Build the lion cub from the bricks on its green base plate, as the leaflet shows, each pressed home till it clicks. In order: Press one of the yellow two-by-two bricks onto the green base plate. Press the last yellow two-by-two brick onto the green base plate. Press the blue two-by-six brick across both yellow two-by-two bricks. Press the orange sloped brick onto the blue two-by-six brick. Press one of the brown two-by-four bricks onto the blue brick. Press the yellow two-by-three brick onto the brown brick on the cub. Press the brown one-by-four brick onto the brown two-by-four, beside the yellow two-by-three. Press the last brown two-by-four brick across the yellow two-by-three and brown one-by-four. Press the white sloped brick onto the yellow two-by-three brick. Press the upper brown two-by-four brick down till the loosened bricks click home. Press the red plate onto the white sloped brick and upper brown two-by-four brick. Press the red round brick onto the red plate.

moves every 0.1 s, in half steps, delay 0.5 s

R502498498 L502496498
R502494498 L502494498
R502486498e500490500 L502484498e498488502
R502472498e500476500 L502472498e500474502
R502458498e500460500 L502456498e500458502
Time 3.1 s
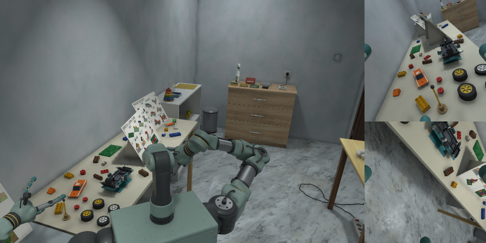C522 R489659510447574542518461590143t500418647i571541647m429541647e584642499 L362672469526507596596487475142t500582647i571459647m429459647e359691347

R502444498e498448502 L502444498e498446502
R502434498e498442502 L502434498e496438503
R502432498e496440502 L502432498e496436503
R502434498e498440502 L502432498e496436503
R502440498e498444502 L502438498e498440502
R502442498e500444500 L502440498e498444502
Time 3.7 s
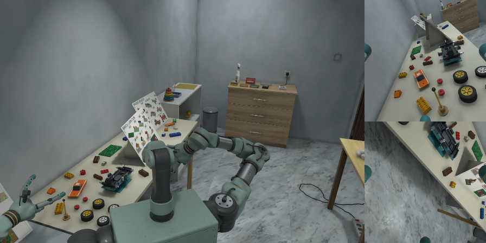C522 R489655510447574542518461590143t500418647i571541647m429541647e584636499 L362667469526507596596487475142t500582647i571459647m429459647e359686347

R502446498e500448500 L502446498e500448502
R502446498e500448500 L502446498e500448502
R502444498e500448502 L502444498e500446502
R502440498e498446502 L502440498e498442502
R502444498e500448502 L502444498e500446502
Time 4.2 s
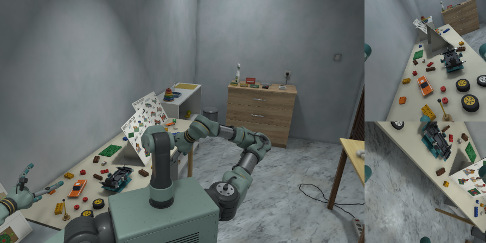C522 R489640510447574542518461590143t500418647i571541647m429541647e583624499 L362653469526507596596487475142t500582647i571459647m429459647e358673347

R502446498e500448500 L502444498e500446502
R502444498e500446500 L502444496e500444502
R502444498e500446500 L502442498e498444502
R502444498e498448502 L502444498e498446502
R502450498e500452502 L502448498e500450502
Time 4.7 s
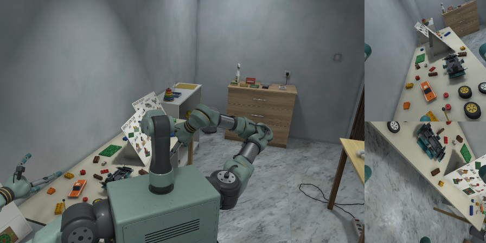C522 R489630510447574542518461590143t500418647i571541647m429541647e583612499 L362642469526507596596487475142t500582647i571459647m429459647e358662347

R502458498e502456500 L502458498e504456500
R502472498 L502472498e504470500
hold
R502496498
hold
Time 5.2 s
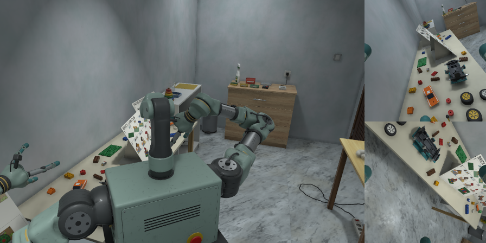C522 R489618510447574542518461590143t500418647i571541647m429541647e583601499 L362630469526507596596487475142t500582647i571459647m429459647e358651347

hold
hold
R531488498494506501500 L502494496t500496500i496502500m504502500
R563482495488510501500 L503492494t500488500i489506500m511506500
R601486496482516502500 Lt500488500i490506500m510506500
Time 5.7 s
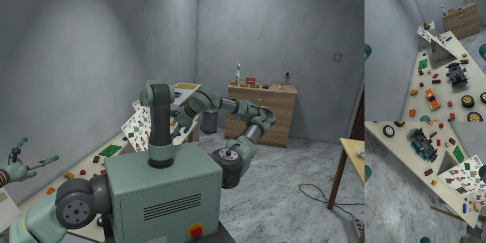C522 R489615510447574542518461590143t500418647i571541647m429541647e584597499 L362628469526507596596487475142t500582647i571459647m429459647e359647347

R624496495480520502500 Lt500490500i491506500m509506500
R635510496477522503500 Lt500494500i491506500m509506500
R636518494477522503500 Lt500495500i490506500m510506500
R633528496479518504500 Lt500495500i490505500m510505500
R631534496486512502500 Lt500494500i490505500m510505500
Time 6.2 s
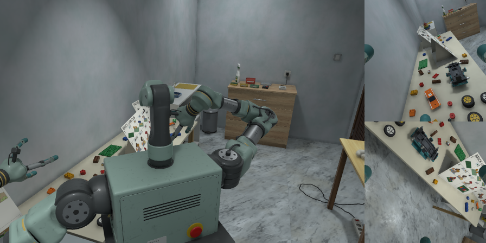C522 R494614510449575541521465591143t500418647i571541647m429541647e590597494 L362627468526507596596487475131t500574647i564463647m436463647e359647346

R625544495492508501500 Lt500493500i490505500m510505500
R618550494 Lt500492500i490506500m510506500
R595554493 Lt500491500i490506500m510506500
R571550496 Lt500491500i490506500m510506500
R539534497 Lt500491500i496503500m505503500
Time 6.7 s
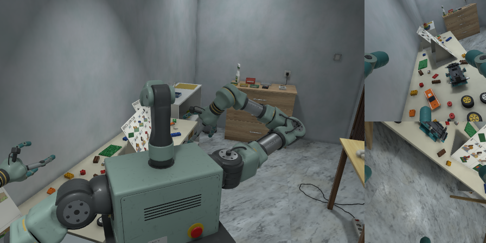C522 R521617509452580536535479591143t500418647i571541647m429541647e612603471 L363627468526507596596487475103t500563647i550471647m450471647e359647346

Lt500490500i496502500m504502500
R504504498 Lt500489500
Lt500493499i487507497m512507497
Lt500497500i499501500m501501500
Lt500498500
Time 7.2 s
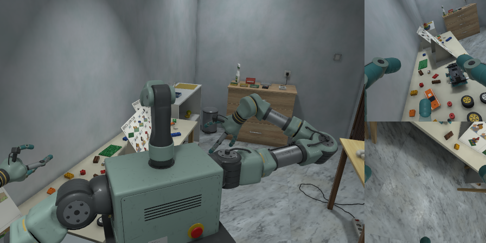C522 R542628508453581536537482591143t500418647i571541647m429541647e623605447 L363627468526507596596487475072t500550647i535480647m465480647e359647347

hold
hold
R500494496 L502494496
hold
hold
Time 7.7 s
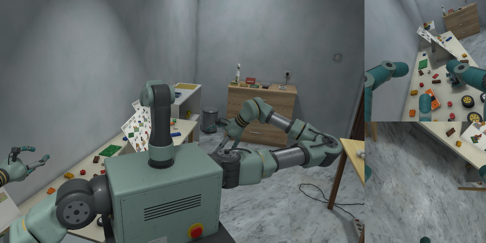C522 R543629509453581536537482591143t500418647i571541647m429541647e623605446 L362627468526507596596487475056t500539647i530483647m470483646e359647347

hold
hold
B503498499
B508493497
B516487495
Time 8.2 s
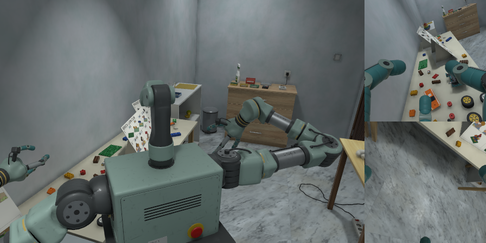C522 R543629508453581536537482591143t500418647i571541647m429541647e623605446 L363626468526507596596487475059t500538647i532482647m468482647e359647346

B523480493
B530474490
B536469488
R505500505 B542465486
B546461485
B549457484
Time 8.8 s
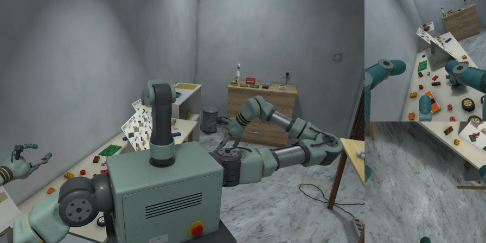C522 R546628513454581537538481590143t500418647i571541647m429541647e626605452 L365626475527507596596487474059t500538647i532482647m468482647e360646355

B552454483
B555452482
B556452481
B556452481
B555452481
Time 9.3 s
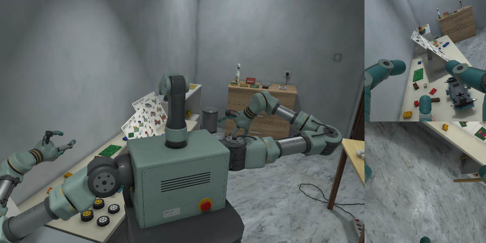C522 R563629541456581539543481588143t500418647i571541647m429541647e638605472 L381627513532507594594487469059t500538647i532482647m468482647e368647388

B554454482
B551457484
B547460485
B542463486
B537468487
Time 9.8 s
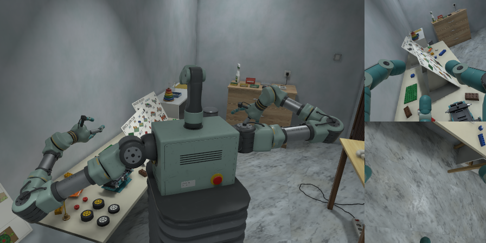C522 R586629572458581541549482585143t500418647i571541647m429541647e655605497 L402627556539507592592487462059t500538647i532482647m468482647e380647432

B531474490
B525479492
B518485494
B510491496
hold
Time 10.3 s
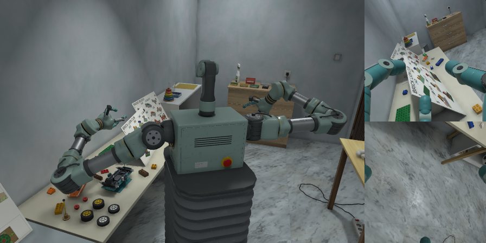C522 R604629593460581543553482583143t500418647i571541647m429541647e671605517 L419626586543507590590487458059t500538647i532482647m468482647e393647466

hold
hold
hold
hold
hold
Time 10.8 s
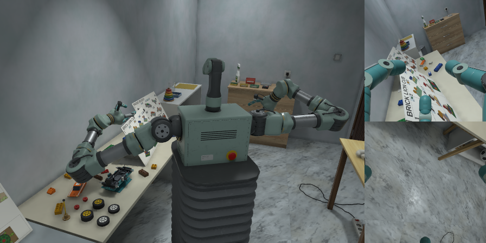C522 R611629601461581544555482582143t500418647i571541647m429541647e676605523 L426626598545507589589487456059t500538647i532482647m468482647e397647478

hold
hold
hold
hold
hold
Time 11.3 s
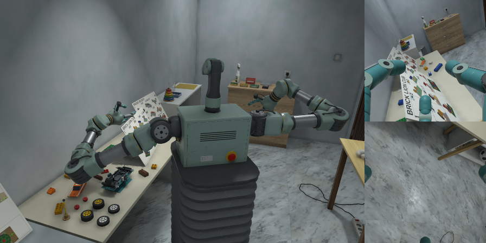C522 R610629600461581544555482582143t500418647i571541647m429541647e676605524 L425627597545507589589487456059t500538647i532482647m468482647e397647478

hold
hold
L509498527487498507500
L518500553476498511500
L524510565470496515500e446368564
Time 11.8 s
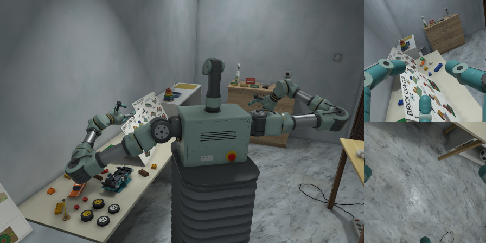C522 R610629600461581544555481582143t500418647i571541647m429541647e676605524 L425626597545507589589487456059t500538647i532482647m468482647e397647478

L523522557470496515500e464408562
L523532547472494513500e486470567
L527540544472494513500e501518579
L534556548466494516500
L544572552460494517500
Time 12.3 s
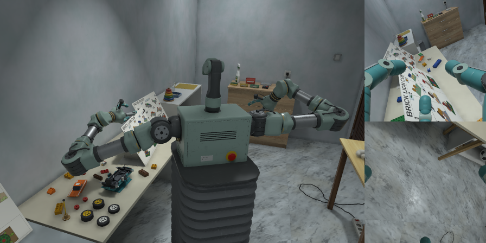C522 R610629600461581544555481582143t500418647i571541647m429541647e676605524 L428628605543520588590487459059t500538647i532482647m468482647e391633484

L548584550455494521500
L551592542455494521500
L551598532455494521500
L548602522453492519500
L547606514453492519500
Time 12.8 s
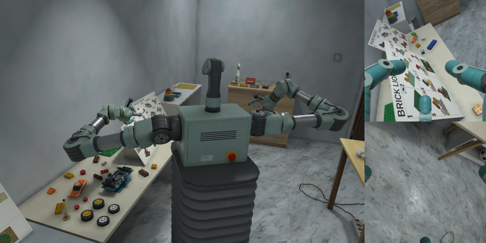C522 R610629600461581544555481582143t500418647i571541647m429541647e676605524 L433638614537542583593488465059t500538647i532482647m468482647e390633501

L543606507453492519500
L542610501453494519500
L541610495454494517500
L540612489454494517500
L538612482452494516500
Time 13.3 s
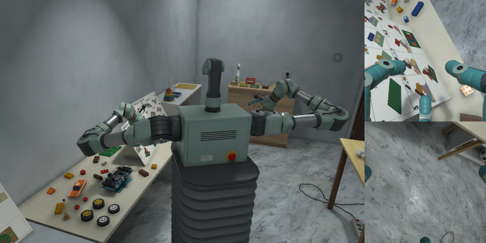C522 R610629600461581544555482582143t500418647i571541647m429541647e676605523 L444662621525573563596491474059t500538647i532482647m468482647e396639523

L535612478452494516500
L533610474452494516500
L532610470454494515500
L530602469456494513500
L526590471462494512500e550512552
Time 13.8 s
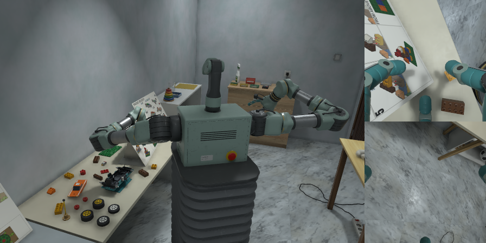C522 R610629600461581544555482582143t500418647i571541647m429541647e676605523 L452687619512593536598495480059t500538647i532482647m468482647e404642539

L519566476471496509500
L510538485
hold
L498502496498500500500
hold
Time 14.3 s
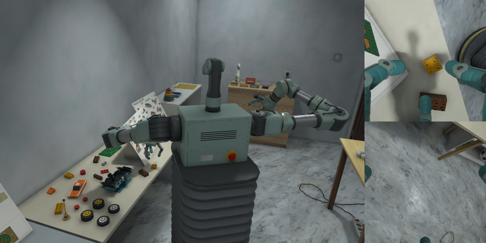C522 R610629600461581544555482582143t500418647i571541647m429541647e676605523 L458709613502600505599499485059t500538647i532482647m468482647e415645551

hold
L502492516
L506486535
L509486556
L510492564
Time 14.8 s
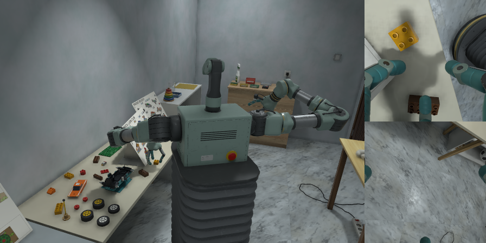C522 R610629600461581544555482582143t500418647i571541647m429541647e676605523 L459712611500600500599500486059t500538647i532482647m468482647e418646554

L509500561
L508502551
L502502531
L501500512502502500500
hold
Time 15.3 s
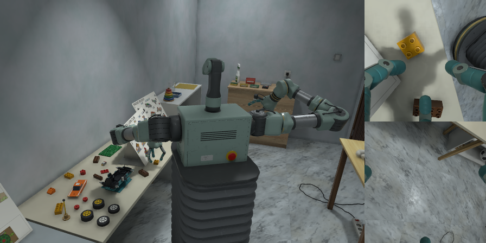C522 R610629600461581544555482582143t500418647i571541647m429541647e676605523 L461711620500600500599500486059t500538647i532482647m468482647e423644560

L498498498
L498498498500500500500
hold
hold
L500516498
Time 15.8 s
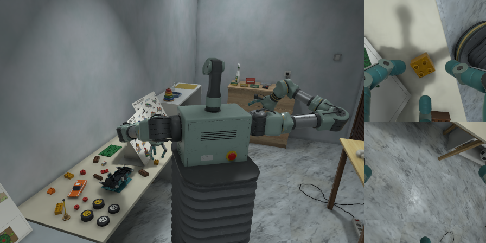C522 R610629600461581544555482582143t500418647i571541647m429541647e676605523 L462712626500600500599500485059t500538647i532482647m468482647e428643564

L500534500
L500546498
L498546498t500495500i496502500m504502500
L498536498i495503500m505503500
L498524498t500495500i495503500m505503500
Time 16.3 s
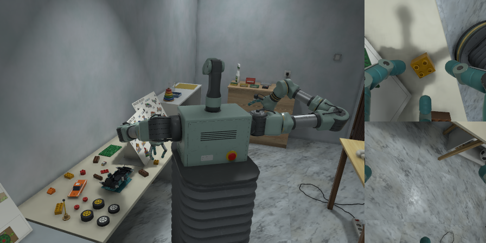C522 R610629600461581544555482582143t500418647i571541647m429541647e676605523 L462713626500600500599500485059t500538647i532482647m468482647e428644564

L498512498t500495500i495503500m505503500
Lt500495500i495503500m505503500
Lt500495500i495503500m505503500
Lt500495500i495503500m505503500
Lt500495500i495503500m505503500
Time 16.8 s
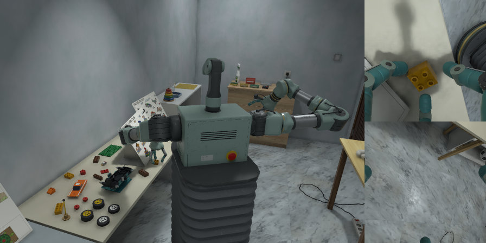C522 R610629600461581544555482582143t500418647i571541647m429541647e676605523 L462721626500600500599500485049t500533647i528484647m472484647e431648564

Lt500495500i499500500m501500500
Lt500495500
Lt500495500
Lt500495500i499500499m501500499
Lt500495500
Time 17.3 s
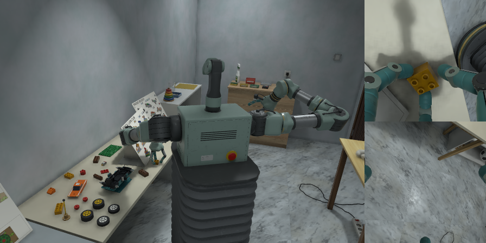C522 R610629600461581544555482582143t500418647i571541647m429541647e676605523 L462721626500600500599500485034t500524647i523488647m478488647e431648564

L498500498t500495498i491505497m509505497
Lt500484491i476514487m524514487
Lt500474483i464520475m536520475
L498498498t500471480i461521470m539521470
Lt500473482i462520471
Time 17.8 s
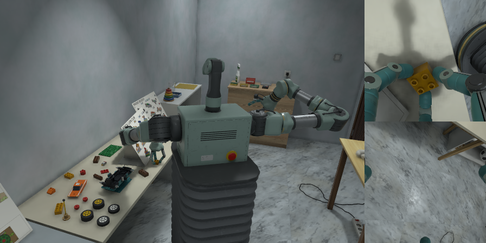C522 R610629600461581544555482582143t500418647i571541647m429541647e676605523 L462721626500600500599500485031t500518647i523487647m477487647e431648564

Lt500474483m538520471
hold
L498480498
L497450496
L486418482e464464494
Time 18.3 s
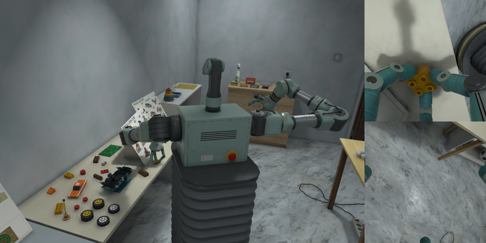C522 R610629600461581544555482582143t500418647i571541647m429541647e676605523 L462722626500600500599500485024t500514644i521489646m480489646e431649564

L469402460
L449400439500494500500
L429410423500484500500
L415424417500470500500
L406438412498460500500t500475484i461519471m538519471
L400448413498456500500
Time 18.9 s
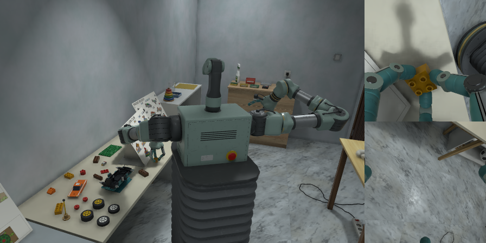C522 R610629600461581544555482582143t500418647i571541647m429541647e676605523 L461714625500600500599500485024t500514644i521489646m480489646e426644562

L396456413498454500500e429478405
L394462413500454500500
L394468413500454502500
L392470412500452502500
L389476414498452502500
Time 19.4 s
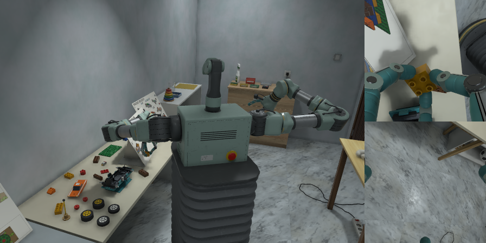C522 R610629600461581544555482582143t500418647i571541647m429541647e676605523 L445697610500600501600500502024t500514644i520489646m480489646e407635547

L387478414500452500500
L387482414500454500500
L387484414500454502500i461519470m539519470
L389486416498454502500
L387490416498454502500
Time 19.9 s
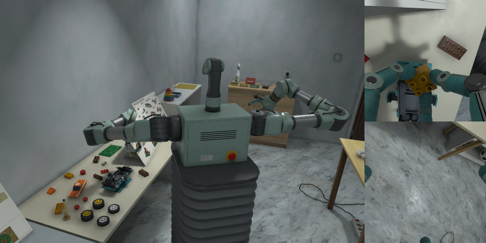C522 R610629600461581544555482582143t500418647i571541647m429541647e676604523 L421690590499600500593501538024t500514644i520489646m480489646e394630525

L387492416500454502500
L387494416500454502500
L387494416500452502500
L387498416500452502500
L385500416500452502500
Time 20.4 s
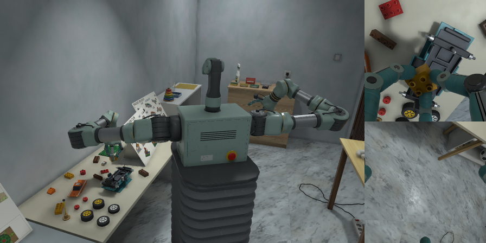C522 R610629600461581544555482582143t500418647i571541647m429541647e676604523 L400687575498600499577502564024t500514644i520489646m480489646e388622504

L387504418500456502500
L389506418500462502500t500476485i460518470m540518470
L400510426498474500500
L417512436500484500500
L443510455500494500500
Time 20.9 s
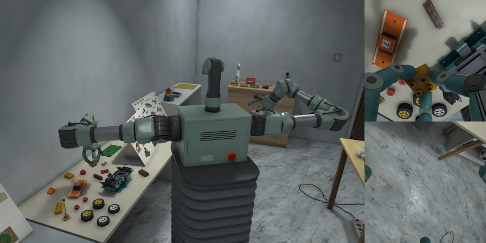C522 R610629600461581544555482582143t500418647i571541647m429541647e676604523 L374687556498600498549503587024t500514644i520489646m480489646e387613490

hold
hold
hold
hold
hold
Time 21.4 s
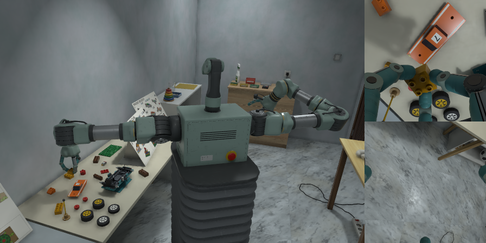C522 R610629600461581544555482582143t500418647i571541647m429541647e676604523 L354689542499600498531503595024t500514644i520489646m480489646e388610485

Lt500477486i459518469m540518469
hold
L504498500
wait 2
L502496498
hold
